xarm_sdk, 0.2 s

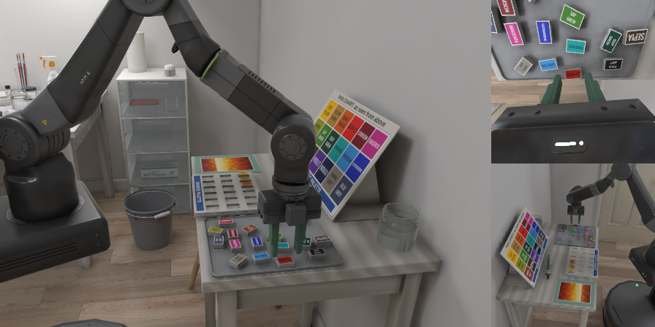R 427 -451 845, 0 0 -100, 94 -34 0, 39. Base. Camera 2 -936 1292, 51 77 -39, 83 -55 2
arm.set_servo_cartesian([427.0, -451.3, 845.5, -179.9, -0.1, 69.9])
arm.set_gripper_position(304)
base.move(0.0, 0.0, 0.0)

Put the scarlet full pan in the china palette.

arm.set_servo_cartesian([426.8, -450.5, 838.1, -180.1, -0.1, 70.2])
base.move(-0.2, 0.1, 0.0)
